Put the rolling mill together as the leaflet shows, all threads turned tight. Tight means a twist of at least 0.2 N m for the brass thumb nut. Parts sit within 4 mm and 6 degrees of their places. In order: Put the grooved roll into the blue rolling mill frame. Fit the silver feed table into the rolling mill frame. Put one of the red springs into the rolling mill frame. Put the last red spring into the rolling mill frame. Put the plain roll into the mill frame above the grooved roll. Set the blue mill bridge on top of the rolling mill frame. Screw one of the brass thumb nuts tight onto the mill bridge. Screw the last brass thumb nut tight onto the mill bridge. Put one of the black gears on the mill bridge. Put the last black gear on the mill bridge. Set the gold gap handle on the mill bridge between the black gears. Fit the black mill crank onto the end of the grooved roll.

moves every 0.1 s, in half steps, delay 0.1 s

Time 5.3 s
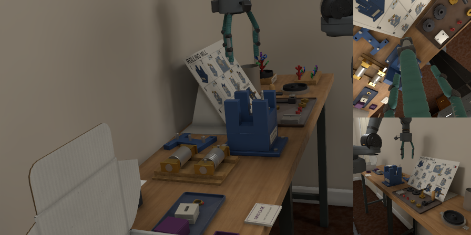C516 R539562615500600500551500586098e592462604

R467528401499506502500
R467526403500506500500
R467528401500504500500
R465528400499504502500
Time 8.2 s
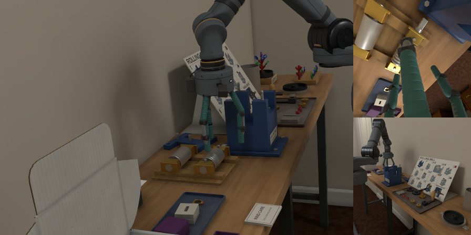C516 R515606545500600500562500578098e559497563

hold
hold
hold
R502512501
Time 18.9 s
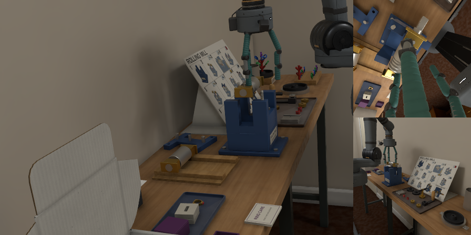C516 R549573581500600500565500576092e604480589

hold
hold
R502494501
R503498504501498503500
R503500504
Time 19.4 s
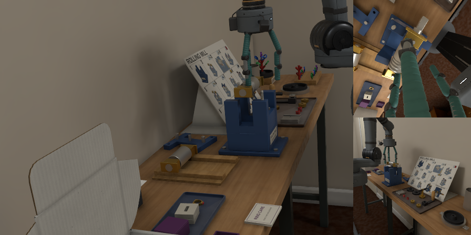C516 R549573581500600501565500576092e604480589

R500500500
R501500498
R501502498
R502502501
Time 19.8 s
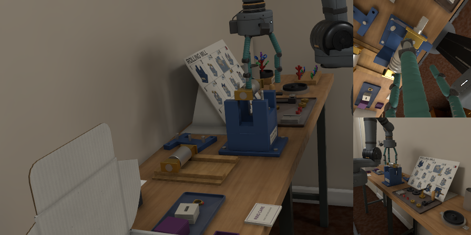C516 R549575581500600501564500577092e604480589

R502500501
R500500500
R503502499
R503502499
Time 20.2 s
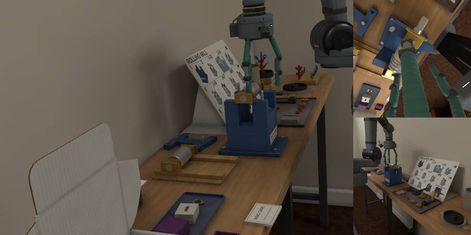C516 R549578581500600501564500577092e603480589

R500500500
R500500500
R500500500
R503502499
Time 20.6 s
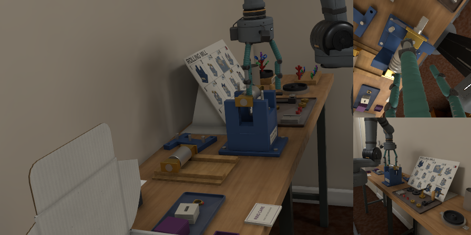C516 R549580581500600501564500577092e602480589

R502502501
R502500501
R500500500
R501500498
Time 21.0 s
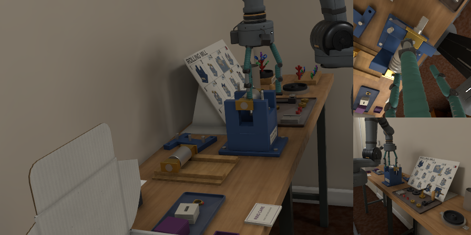C516 R549583581500600500564500577092e600480589

R503502499502500505500
R503502499
R503500499
R500500500
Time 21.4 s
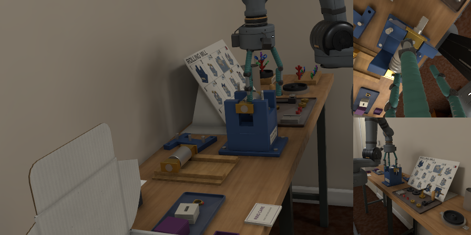C516 R550585581498600501564500576092e600480588

R500502500
R503502499
R503500499502498505500
R503500499
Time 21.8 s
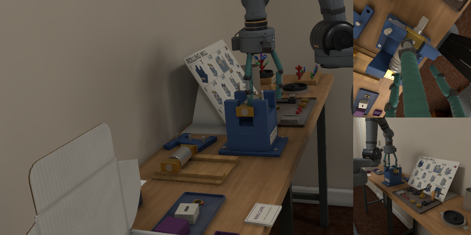C516 R550588581499600501564500576092e598480588

R503500499
R503502499
R503502499
R503502499
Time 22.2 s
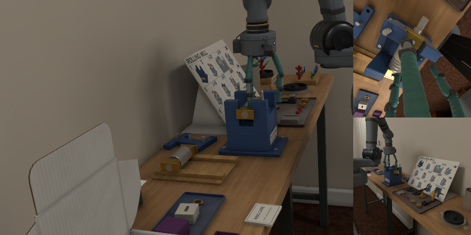C516 R549590581497600501564501577092e598480588

R503502499
R503502499
R503502499
R503502499
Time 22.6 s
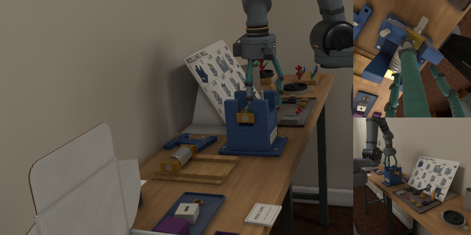C516 R549592581497600501564501577092e596480588

R503500499
R503502499
R503502499
R503502499
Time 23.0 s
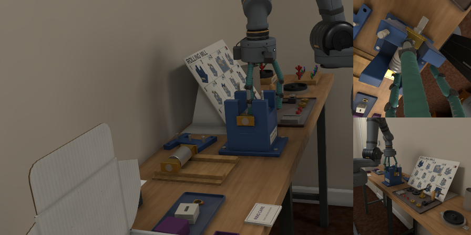C516 R549595581497600501564501577092e594481587

R503502499
R503504499
hold
hold
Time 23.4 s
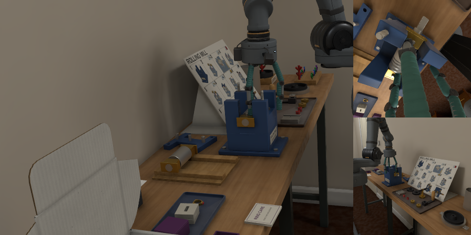C516 R549595581496600501564502577092e594481587

R500492500501500503500
hold
hold
hold
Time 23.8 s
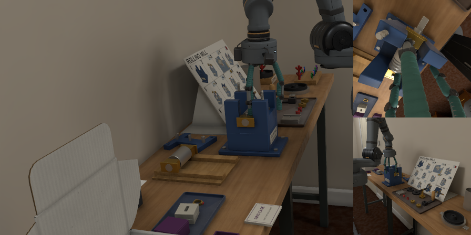C516 R549595581496600501564502577092e595481587

R500500500500500500510
hold
R500502500
R502504501503500499500
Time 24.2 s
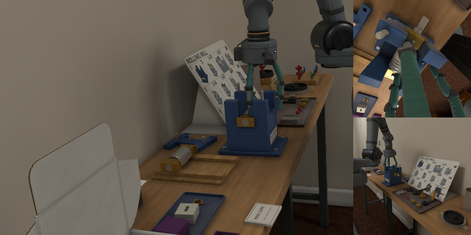C516 R549595581496600501564502576095e594481587

R504504502503500499494
R503500504501498498490
R503496504502498496490
R504494502501500498496
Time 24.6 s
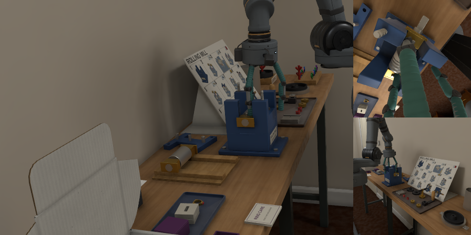C516 R549596581496600501565502576098e594481587

R504490500501504498500
R504486497501512498500
R502482496501518498500
R505478496500522500500
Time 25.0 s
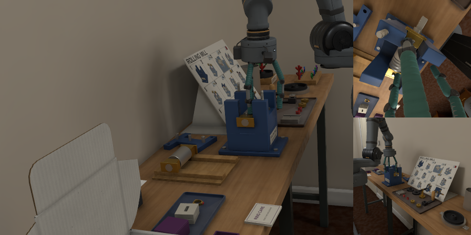C516 R549594580497600502567501574095e595481587

R504470497501518503500
R500466500500510500500
R497456501
R500436500
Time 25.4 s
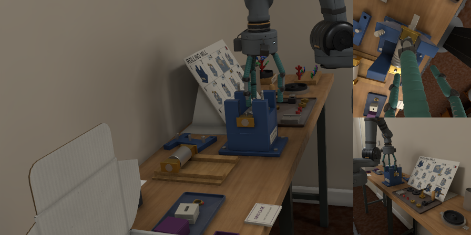C516 R550588580497600502575501566095e599480587

R506426506502496501500
R514436521504488502500
R522462539504480500500
R534494554506472501500
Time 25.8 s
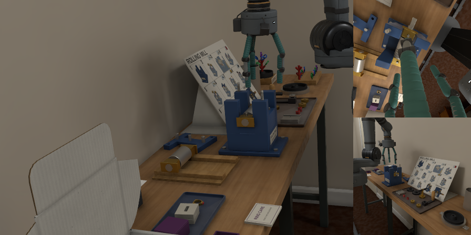C516 R551573582496600503572501569095e609480589

R541518564508466502500
R542524565508466502500e546500538
R541524564507468504500e544500546
R541526567507466504500e546500542
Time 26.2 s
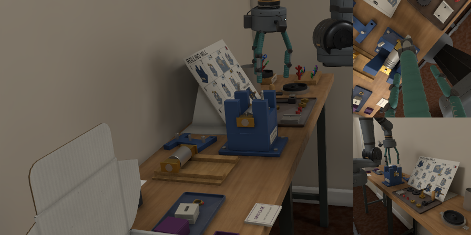C516 R559575595493600507554498584095e619480595

R542526565507466504500e547500536
R541524564507466504500e545500531
R541524564507468504500e542498527
R541526564507468504500e540498523
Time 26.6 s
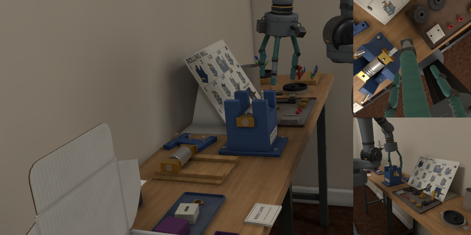C516 R568581609487599509531495595095e629480604

R541534564507468504500e531498519
R542546565507466504500e517498518
R538558561507468504500e499500522
R534574552507474504500e476508528
